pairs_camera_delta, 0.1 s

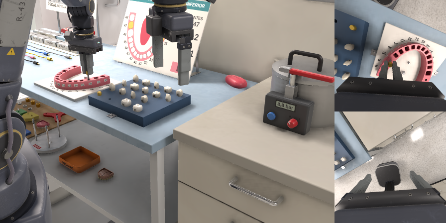R 6 -87 799, 1 90 43, 42 38 -82, 110. L -279 -143 1354, 1 91 42, -90 -18 40, 12. Base. Camera 511, -1 -91 -42

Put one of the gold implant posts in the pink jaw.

R: position x=+0 y=+0 z=+0 | L: position x=+0 y=+5 z=+2 rotation rx=+0.0 ry=+0.0 rz=+0.0 grip=-12
